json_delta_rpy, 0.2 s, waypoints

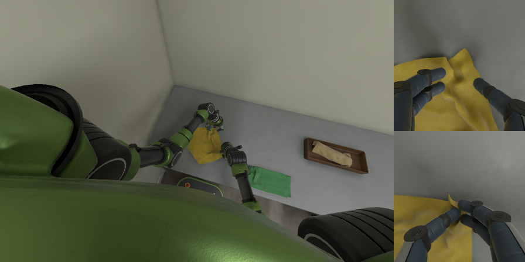R 383 -75 852, 9 0 -100, -82 -57 -7, 0, tips 0 -7 146, 12 7 148, -12 7 147. L 532 34 849, 0 0 -100, 3 -100 0, 40, tips 0 29 145, 12 -28 147, -12 -28 147. Base. Head 18 66. Camera 90 19 1764, 39 13 -91, 30 -95 0

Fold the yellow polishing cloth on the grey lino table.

{"right": {"position": {"x": 0.0, "y": -0.1, "z": 0.0}, "rotation": {"roll": 0.1, "pitch": 0.0, "yaw": 0.0}, "thumb": {"thumb_x": 0.0, "thumb_y": 10.5, "thumb_z": -4.9}, "index": {"index_x": 0.0, "index_y": -10.3, "index_z": -4.4}, "middle": {"middle_x": 0.0, "middle_y": -6.4, "middle_z": -2.7}}, "left": {"position": {"x": -0.3, "y": -0.3, "z": -0.4}, "rotation": {"roll": 0.0, "pitch": 0.0, "yaw": -0.5}, "thumb": {"thumb_x": 0.0, "thumb_y": -0.1, "thumb_z": -0.3}, "index": {"index_x": 0.0, "index_y": 0.3, "index_z": 0.0}, "middle": {"middle_x": 0.0, "middle_y": 0.2, "middle_z": -0.2}}, "base": {"forward": 0.0, "left": -0.2, "turn_left": 0.0}}
